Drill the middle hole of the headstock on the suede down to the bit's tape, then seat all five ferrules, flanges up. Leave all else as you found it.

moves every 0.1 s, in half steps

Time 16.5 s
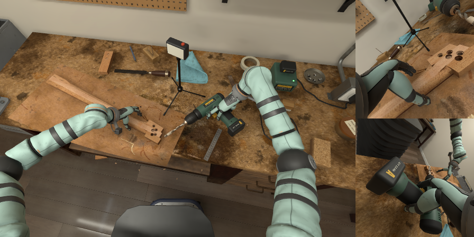C563 R537664344508599511408512463055t514521606i525570607m504608600e574631283 L440681342516598491452500412068t513501604i518421605m504420605e369625275

R467412525527486488500m497500502 L499512497
R467422523529486489500m496499502 L499506497
R465424517527486488500m496498501e477480521
R462426511527486488500m495496500e475482520
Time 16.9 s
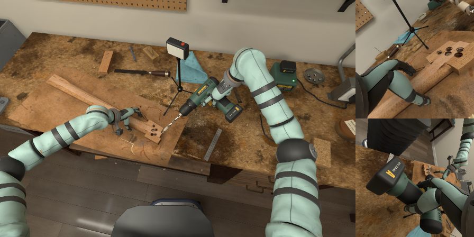C563 R530648351518593533415531458055t514521606i525570607m504609601e571624288 L440684342516598491452500412068t513501604i518421605m504420605e369626275

R461426508527486488500e480476519
R460428503527486488500e483474518
R457432499527486488500e481476517
R456434496527484488500e481476517
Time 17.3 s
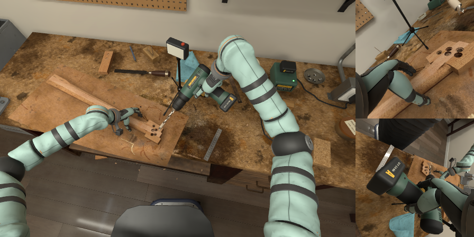C563 R521634353523581554424550458054t514522606i525570607m503608600e567619292 L440684342516598492452500412068t513501604i518421605m504420605e369626275

R456436493526484490500e480476516
R456438489526486490500m501501500
R453440485526486487500
R452444480526486487500m500500501
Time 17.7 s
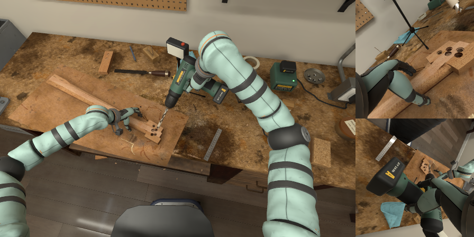C563 R511621353524564573436567462055t512523606i526571607m506609600e562613295 L440684342516598492452500412068t513501604i518421605m504420605e369626275

R453446478526486490500m496498502
R452450475526486490500t511539481m492496503
R451454473525486489500m489493503
R451460468525484489500e469494510
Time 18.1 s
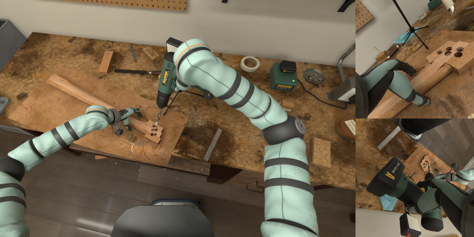C563 R500611349522545587448580472054t512523606i526571607m505609601e558608298 L440684342516598492452500412068t513501604i518421605m504420605e369626275

R453464465526484490500e470498508
R453470462527486488500m500502498
R453476462527486488500m501504497
R453488457526486487500m500505496
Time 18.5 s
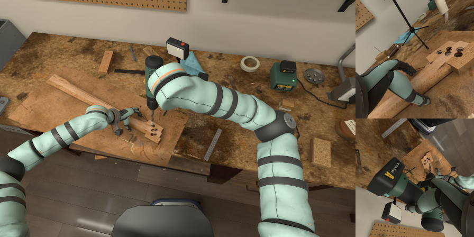C563 R489605342515523596460590485053t512524606i526572607m506608601e551607299 L440684342516598492452500412068t513501604i518421605m504420605e369626275

R455498457526486487500m497504496
R456506455526486487500t511537482m493503497e469520501
R460510457525486489500i491464493m490502499
R475506470515492494500
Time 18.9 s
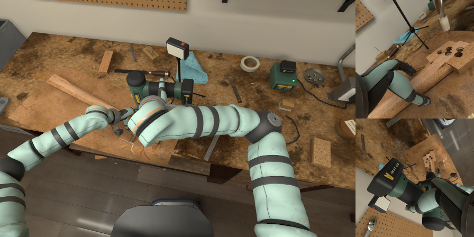C563 R478606333506501600472596501053t512525606i526573607m505609599e545609300 L440683342516598492452500412068t513501604i518421605m504420605e370626275

hold
hold
Rm501499502
Rm502498503
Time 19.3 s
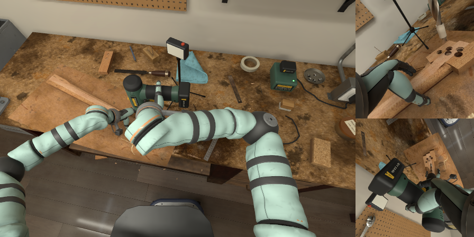C563 R477607332505499600473596502053t512525606i524573607m503609600e544610300 L440684342516598492452500412068t513501604i518421605m504420605e370626275

Rm502497503
Rm499497502
Rm496498501 L503496495
Rm494499499
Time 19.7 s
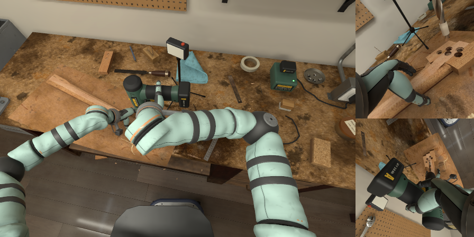C563 R477607332505499600473596502052t511525606i526573607m506606602e544609300 L440684342516598492452500412068t513501604i518421605m504420605e370626275

L502496497
hold
Rm499504497
Rm499507496 Lt500493500i500506500m500506500
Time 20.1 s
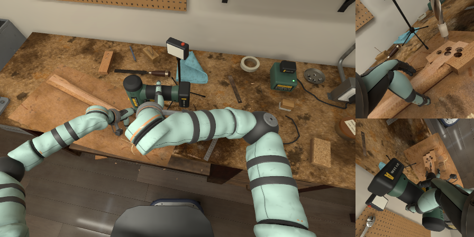C563 R477607332505499600473596502052t511525606i525573607m504605602e544609300 L440684342516598492452500412068t513501604i518421605m504420605e370626275

Rm498509495 Lt500487500i500512500m500511500
Rm497510495 Lt500487500i500512500m500512500
Rm495508496 Lt500488500i500512500m500512500
Rm493504498 Lt500489500i500511500m500512500
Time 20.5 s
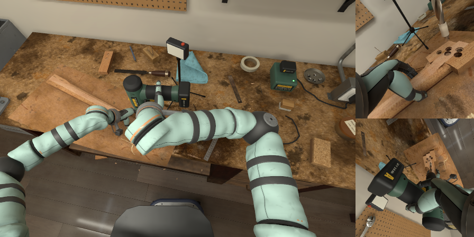C563 R477607332505499600473596502055t511525606i525573607m505613598e544609300 L440684342516598492452500412042t513488604i518434605m504433605e370626275

Lt500493499i500505499m500501499
Lt501480496i500511498m500504498
Lt503467490i499518495m500508497
Li499519495
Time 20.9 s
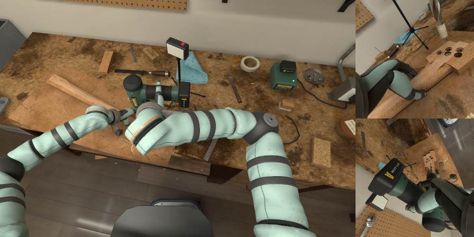C563 R477607332505499600473596502055t512525606i525573607m503613598e544609300 L440683342516598492452500412038t513486604i518436605m503434605e369626275

Lt503466489i499522494m500513497
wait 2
Lt503466488
R502498497
R504508497500500500500
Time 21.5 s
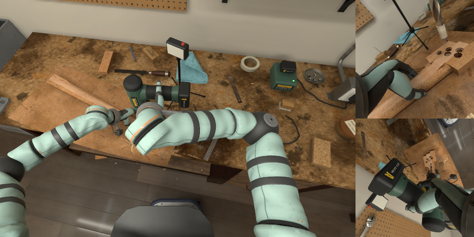C563 R477607332505500600473596502055t512525606i525573607m503613599e544610300 L440683342516598491452500412037t513485604i517437605m503435605e370626275

R504514497
R505516498502500501500
R505518498
R504516497500500500500
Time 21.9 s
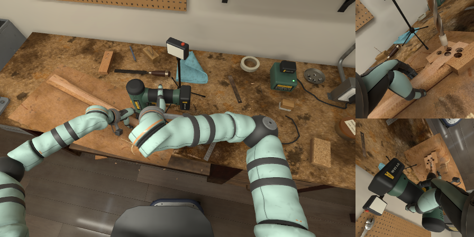C563 R478612332505498600474596503055t512525606i524573607m503613599e545614299 L440683342516598491452500412037t513485604i517437605m503435605e370626275

R504510497
R502502497
R502496497
hold
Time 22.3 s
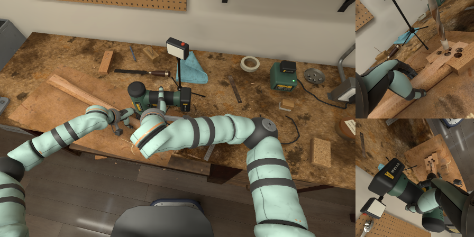C563 R478614332505498600475597503056t512525606i524573607m503613599e546615298 L440683342516598491452500412037t513485604i517437605m503435605e370626275

hold
hold
R502498497
R502500497
R502500497
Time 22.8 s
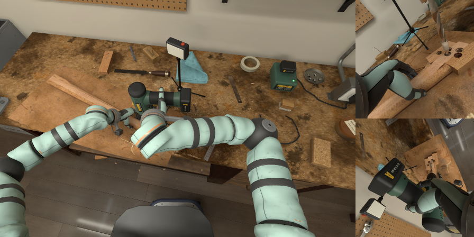C563 R478615333505498600475597503056t512525606i524573607m503613599e546616298 L440683342516598491452500412037t513485604i517437605m503435605e370626275

R500498496501500503500
R500498496
R503498495
R503498495
